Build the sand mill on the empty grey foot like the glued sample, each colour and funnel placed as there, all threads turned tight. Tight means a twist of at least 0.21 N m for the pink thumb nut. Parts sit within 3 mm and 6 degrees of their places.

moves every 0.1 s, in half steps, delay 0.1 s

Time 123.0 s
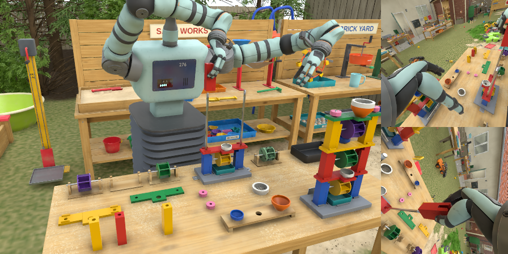C522 R518550496456589486531500405018t512524604i517554605m504555605e462494496 L595554500451587510520500598081t513510603i518411604m503410605e610533588

hold
R496502502500498500500
R495508504497498500500
R495514504497498500500
R496518502
R497512500
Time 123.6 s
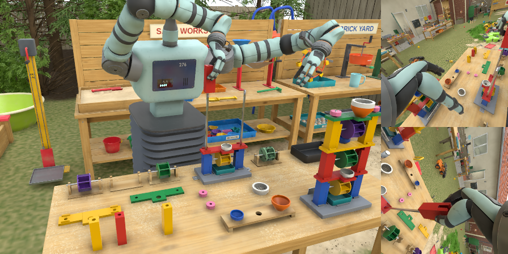C522 R518552496456589484532499405018t512524604i517554605m504555605e463495495 L595554500451587510520500598081t513510603i518411604m503410605e610533588

hold
hold
hold
R497522500
R498552499498500499500
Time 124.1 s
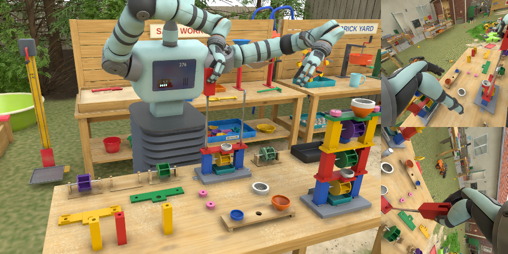C522 R518555496456589484532499405018t512524604i517554605m504555605e463496495 L595554500451587510520500598081t513510603i518411604m503410605e610533588

R498570499e525548476
R497582500
R497588500
R497586500t504525491i500485495m500490496e529558481
R497586500e527564480
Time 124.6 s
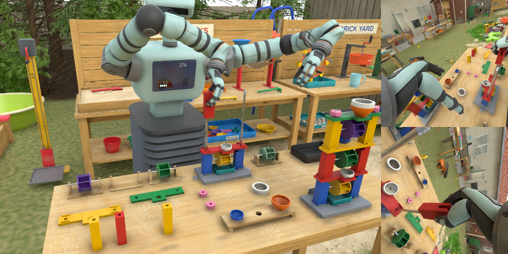C522 R518577495456588484532499405018t512523604i517554605m504554605e470507490 L595554500451587510520500598081t513510603i518411604m503410605e610534588

R496588502e526568482
R496586502
R497580500
R499562502
R496542502
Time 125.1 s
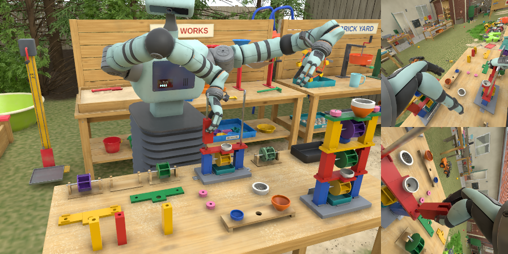C522 R518601495456588484532499405018t513523604i518554605m504554605e477524486 L595554500451587510520500598081t513510603i518411604m503410605e610533588

R496526502e505532494
R497516500
R497508500
hold
hold
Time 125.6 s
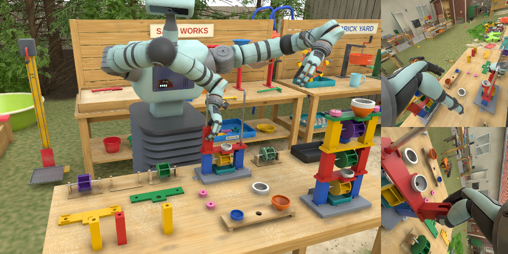C522 R518607495456589484532499405018t513523604i518554605m504554605e478530486 L595554500451587510520500598081t513510603i518411604m503410605e610534588

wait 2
R499498502t501513496i500492497m500495498
Rt501500500i500500501m500499500
R499496502t500499500i500501500m500501500
Rt500499500i500502500m500502500
R499494502t500499500m500502500
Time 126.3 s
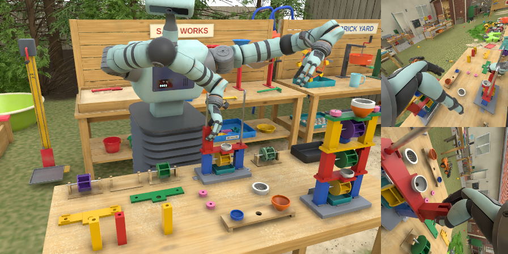C522 R518607495456589484532499405022t512521605i518556606m504556606e478530486 L595554500451587510520500598081t513510603i518411604m503410605e610534588

R500488503t500498500i500503500m500503500
R508470506t500492500i500508500m500508500
R516450505t500489500i500512500m500511500
R525432483i500509500
R525426456t500495500e475482484
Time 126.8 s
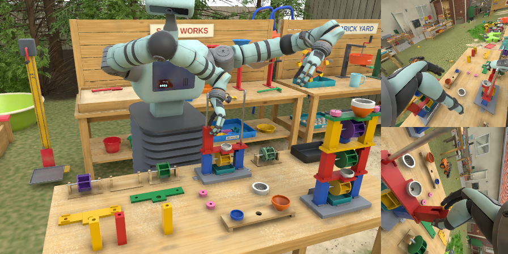C522 R522599495456589484532499405041t512513605i518566605m504566606e479526487 L595554500451587510520500598081t513510603i518411604m503410605e610534588

R512438427501500498500
R495456405
R477474399
R462490403500500500500
R448504409e428538449
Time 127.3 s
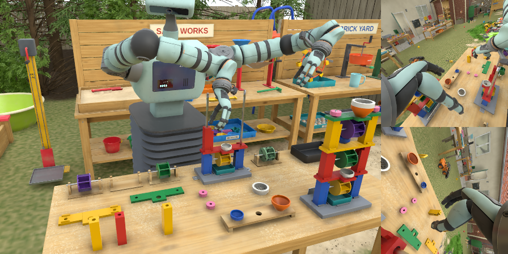C522 R522587472457589485532500405046t512510605i518568605m504568606e467524479 L595554500451587510520500598081t513510603i518411604m503410605e610534588

R436516418e421542452
R427526427e421544459
R425532430
R423534433
R421534435
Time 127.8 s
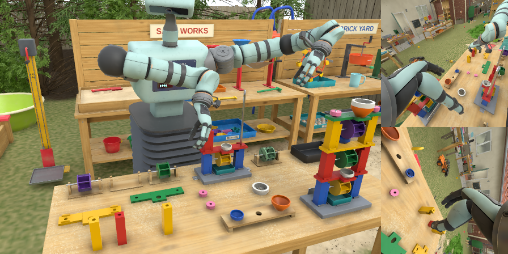C522 R503594450457589485532500405046t512510605i518568605m504568606e445534467 L595554500451587510520500598081t513510603i518411604m503410605e610534588

R421534435
R423536436
R423536436
R423534433501502498500
R423534433
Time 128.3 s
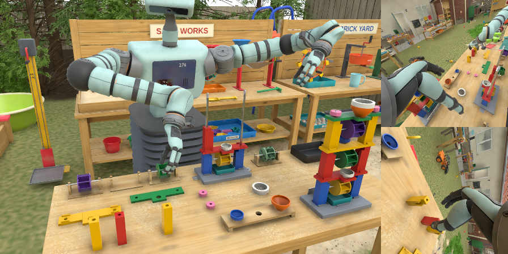C522 R482604432457589486532500405046t512510605i518568605m504568606e423544464 L595554500451587510520500598081t513510603i518411604m503410605e610533588

R423534436498500499500
R423536436
R425534437
R440526451
R458516466
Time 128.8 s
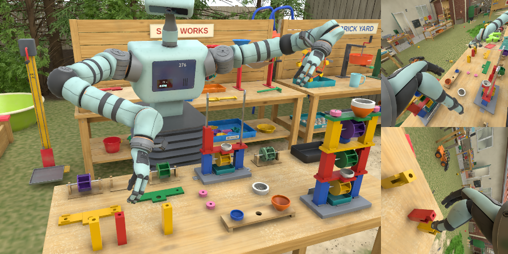C522 R462615414457589486531500405046t512510605i518568605m504568606e407551466 L595554500451587510520500598081t513510603i518411604m503410605e610534588

R479506482
hold
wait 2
R499498502
hold
hold
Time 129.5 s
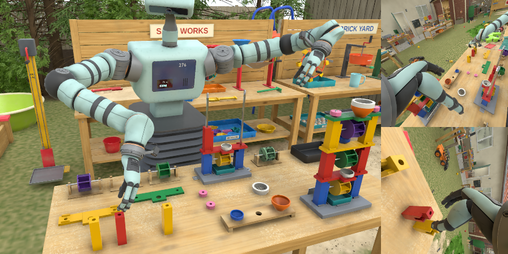C522 R458617410457589486532500405046t512510605i518568605m504568606e404552467 L595554500451587510520500598081t513510603i518411604m503410605e610534588

hold
R496528502
R493560502
R492574501
R491576498e517538500
R493564500
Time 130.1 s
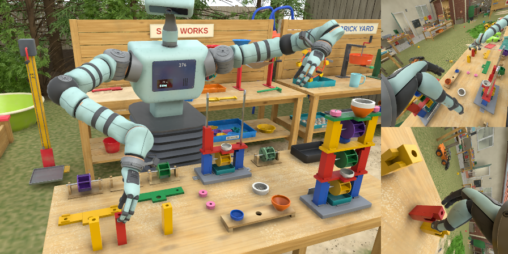C522 R457628410457589486531500405046t512510605i518568605m504568606e405558467 L595554500451587510520500598081t513510603i518411604m503410605e610534588

R494546501
R494522501
hold
hold
hold
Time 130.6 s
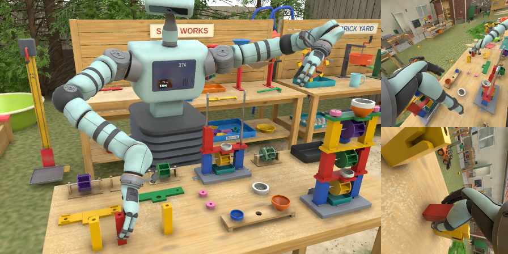C522 R456639410457589486532500405046t512510605i518568605m504568606e407564468 L595554500451587510520500598081t513510603i518411604m503410605e610533588

hold
Rt500507500i500495500m500495500
R499498502
Ri500495500m500495500
Rt500505500i500495500m500494500
Rt500504500i500495500m500494500
Rt500504500i500495500m500494500
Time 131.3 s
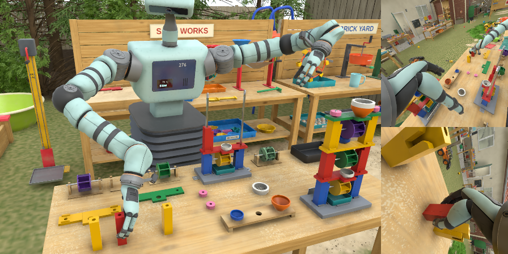C522 R456639410457589486532500405033t512516605i518562605m504562606e407564468 L595554500451587510520500598081t513510603i518411604m503410605e610533588

Rt501505499i500497499m500498499
Rt501516496i499492498m500496498
Rt502526492i499486496m500493497
Rt502527491i499483495m500491497
R499480502t503527491i500482495m500489497
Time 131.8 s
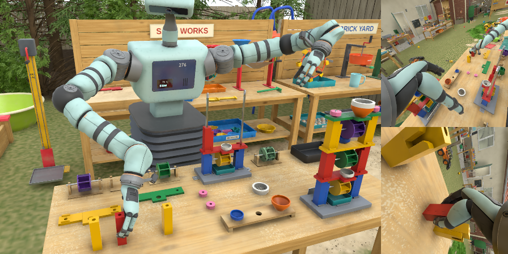C522 R456639410457589486532500405029t513519604i517560605m504560605e407564468 L595554500451587510520500598081t513510603i518411604m503410605e610533588

R499452502
R509430512500494500500
R523420529502486501500t502527491
R538420546500478500500
R552430558500470500500e497460498
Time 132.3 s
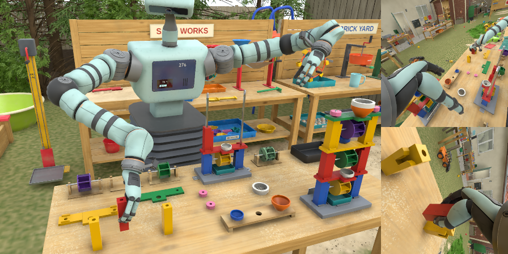C522 R458626412458589483537500407028t513519604i518559605m503560606e404557468 L594554500451587510520500598081t513510603i518411604m503410605e610533588

R557438564502466501500
R559438565502466501500
R560438567500466500500
R559440568500468500500
R559438568501466498500
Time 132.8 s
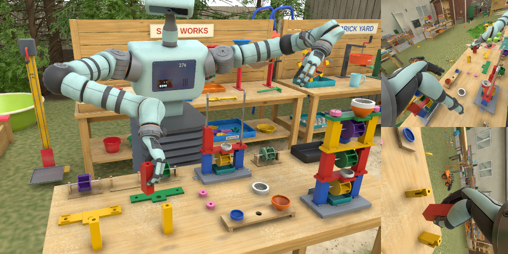C522 R474608429464589471563500422028t512519604i518559605m503560606e404548467 L595554500451587510520500598081t513510603i518411604m503410605e610534588

R559438565501466498500
R559440565502466501500
R559440565502466501500e531466495
R559438565501466498500e530464497
R557438567501466498500
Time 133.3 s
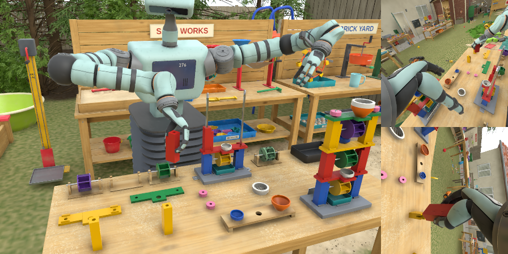C522 R491592446475589461584500446028t512519604i518559605m503560606e409539466 L595554500451587510520500598081t513510603i518411604m503410605e610534588

R556440566500466500500
R557440564500466500500
R557440564500466500500
R557438564501466498500
R557438564501466498500
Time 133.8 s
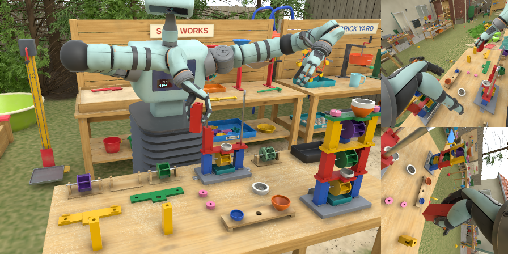C522 R509576464489589455597500476028t512519604i518559605m503560606e420530466 L595554500451587510520500598081t513510603i518411604m503410605e610533588

R555438563500468500500
R555440563500468500500
R557442564501468498500
R559444565501468498500
R559448565501470498500
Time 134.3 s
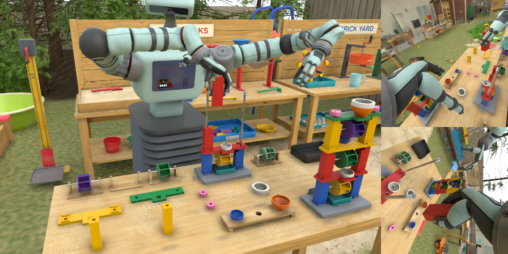C522 R526560481503589455600500508028t512519604i518559605m503560606e434522468 L595554500451587510520500598081t513510603i518411604m503410605e610533588

R561454569501474498500
R564462572500478500500
R562476571498484499500
R556496566500492497500
R539510548
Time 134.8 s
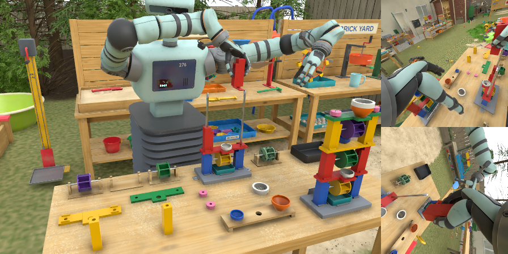C522 R544549500513589457595501530028t512519604i518559605m503560606e453516475 L595554500451587510520500598081t513510603i518411604m503410605e610533588

R517516525
R502514507
hold
hold
hold
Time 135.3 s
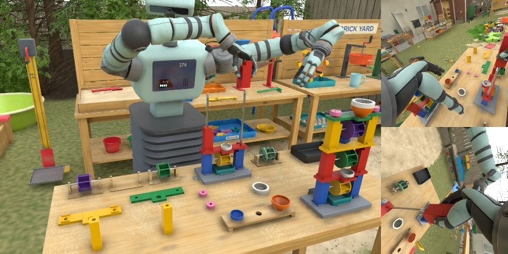C522 R550553507514589457595500531028t512519604i518559605m503560606e461517478 L595554500451587510520500598081t513510603i518411604m503410605e610533588

hold
hold
hold
hold
hold
R496502502500502500500
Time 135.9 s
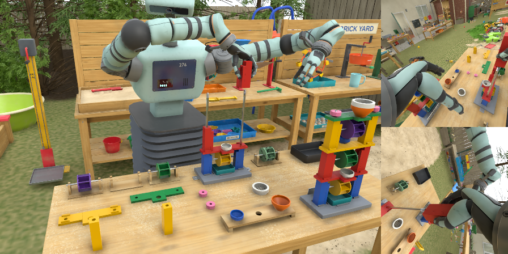C522 R550553507514589457595500531028t512519604i518559605m503560606e460517478 L595554500451587510520500598081t513510603i518411604m503410605e610533588

R494508501500504500500
R494516501
R496518502
R499510502
R497502500
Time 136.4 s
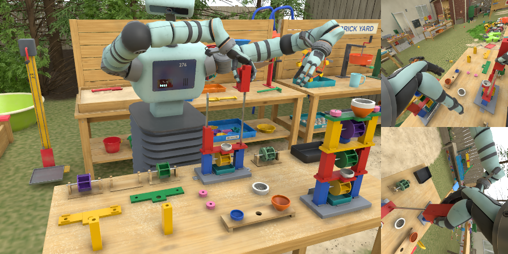C522 R550557507513589457596500529028t512519604i518559605m503560606e461519477 L595554500451587510520500598081t513510603i518411604m503410605e610533588

hold
hold
R496522502500502500500
R498550503
R499570502500502500500t504527491m501489496
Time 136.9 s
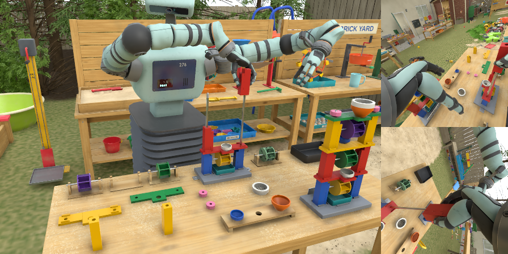C522 R550561507513589457596500529028t512519604i518559605m503560606e461520477 L595554500451587510520500598081t513510603i518411604m503410605e610533588

R497582500
R496588502
R496586502
R496586502
R496586502
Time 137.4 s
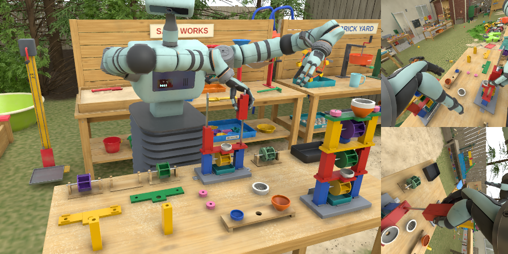C522 R550585507513589457596500528028t513519605i519559605m505559606e464534474 L595554500451587510520500598081t513510603i518411604m503410605e610533588

R498586503
R496580502
R496562502
R497542500
R496526502
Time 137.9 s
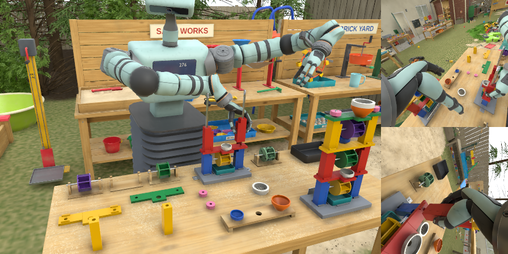C522 R550606507512589457596500528028t513519605i519559605m505559605e465551474 L595554500451587510520500598081t513510603i518411604m503410605e610533588

R496516502
R499508502
hold
R497498500
hold
hold
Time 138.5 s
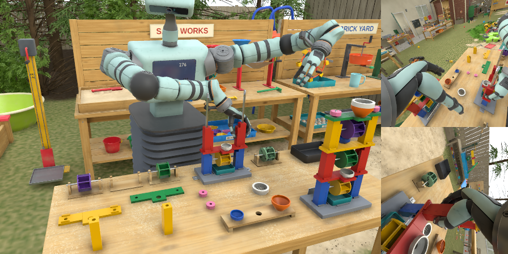C522 R550610507513589456596500528028t513518605i519559605m505559605e465555474 L595554500451587510520500598081t513510603i518411604m503410605e610533588

Rt501514497i499491498m500495499
R496496502t500501500i500500501m500499500
Rt500499500i500501500m500501500
R497494500t500499500i500501500m500501500
R496492502t500498500i500502500m500502500
R496488505t500498500i500502500m500503500
R495472514t500492499i500508499m500508499
R488454523t500491499i500509499m499509499
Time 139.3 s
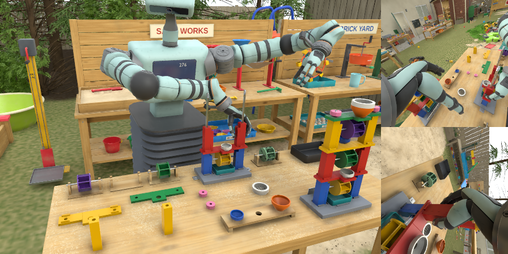C522 R549608508513589456596500528036t513515605i518563606m505563606e466553474 L595554500451587510520500598081t513510603i518411604m503410605e610533588

R472446539506500502500t500493500
R452448552515498503500i499504500
R430464555522498507500
R415484552526498509500
R407500536530498510500
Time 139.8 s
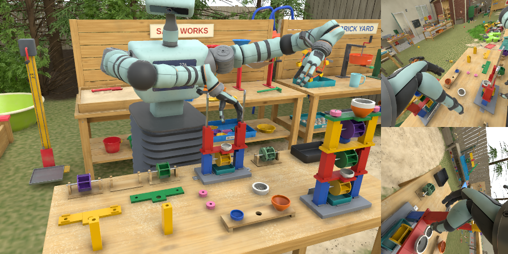C522 R540598519511593466596500529053t513506605i518572605m504571605e463546473 L595554500451587510520500598081t513510603i518411604m503410605e610533588

R401508517532498511500
R399516493532498511500
R404524472530498510500
R414530452526500509500
R422532438521500508500
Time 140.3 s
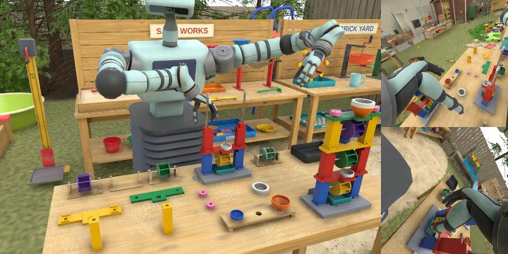C522 R514601521503600493595499531053t513506605i517572605m504571605e438551464 L595554500451587510520500598081t513510603i518411604m503410605e610533588

R429532431520498507500
R432534427518498509500
R433534426518500509500
R433532426518500506500
R434532427516498505500
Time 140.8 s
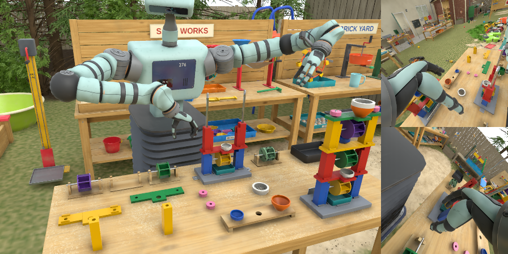C522 R494611502496599512595500531053t513506605i517572605m504571605e406553467 L595554500451587510520500598081t513510603i518411604m503410605e610533588

R438532432515498506500
R450524446512498507500
R466516462509498504500
R481508481
hold
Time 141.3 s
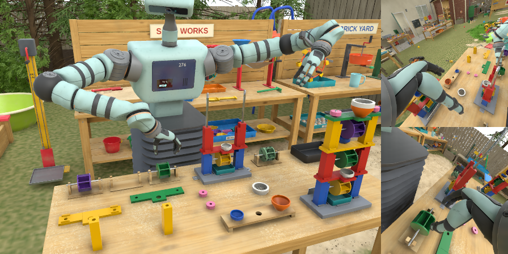C522 R479618486492596526595499532053t513506605i517572605m504571605e392556472 L594554500451587510520500598081t513510603i518411604m503410605e610533588

R499498502
hold
hold
hold
R497516508
R495538514
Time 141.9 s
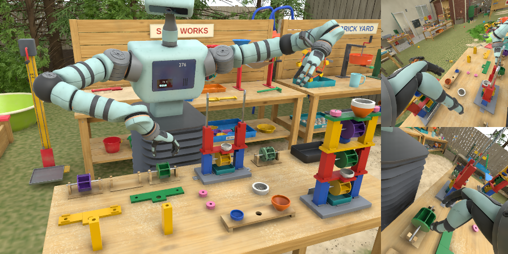C522 R479619485491596526595500532053t513506605i517572605m504571605e392556472 L595554500451587510520500598081t513510603i518411604m503410605e610533588

R494554518
R496562519
R495552516
R496534512
R495516506
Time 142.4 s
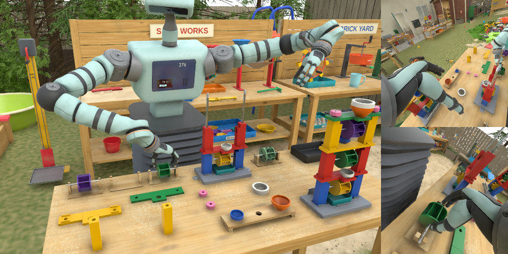C522 R478633489491596526595500532053t513506605i517572605m504571605e393565473 L595554500451587510520500598081t513510603i518411604m503410605e610533588

hold
R499498502
hold
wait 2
Rt500505500i500495500m500495500
hold
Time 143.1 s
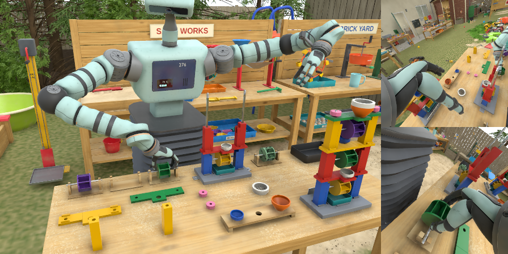C522 R478636490491596526595500532053t513506605i517572605m504571605e393566474 L595554500451587510520500598081t513510603i518411604m503410605e610533588

Rt500505500i500495500m500495500
Rt500504500i500495500m500495500
Rt500504500i500495500m500495500
Rt500504500i500495500m500495500
Rt500501500i501500500m500501500
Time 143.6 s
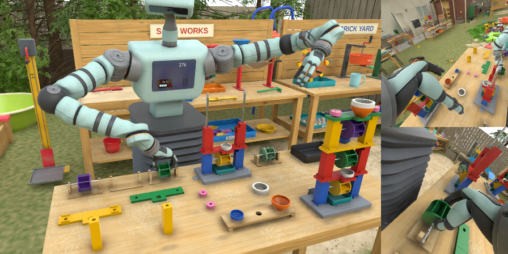C522 R478636490491596526595500532040t513512605i517564605m504564605e393566474 L595554500451587510520500598081t513510603i518411604m503410605e610533588

Rt500511498i500495499m500498499
Rt501522495i500488497m500494498
Rt502528493i499483496m500491498
R499482502t502526493
R499454502t503527493i499481496m500489498
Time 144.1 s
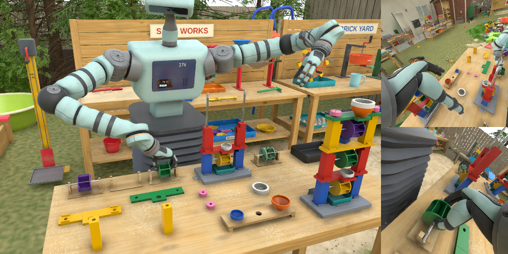C522 R477635490491596526595500532037t513515604i518563605m503564605e393566474 L595554500451587510520500598081t513510603i518411604m503410605e610533588

R504426508m500489497
R514408518
R526406532
R537412544500500500500
R547420552496500499500
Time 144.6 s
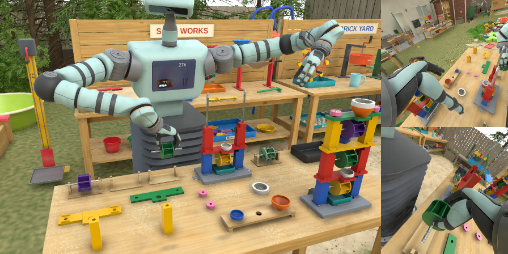C522 R482614495491596525595500532036t513514605i517563605m503563605e393555472 L594554500451587510520500598081t513510603i518411604m503410605e610533588

R555426553488500496500
R563432553480500493500
R568438550473500490500
R567450544469500487500
R563462539468500486500
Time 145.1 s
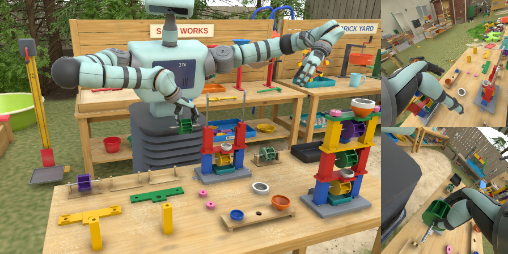C522 R499596508497600507595501532036t513514605i517563605m503563605e411543465 L595554500451587510520500598081t513510603i518411604m503410605e610533588

R558470533467500488500
R553476529467500488500t501528492
R549484524465500487500
R549488521465500487500
R550490517465500487500
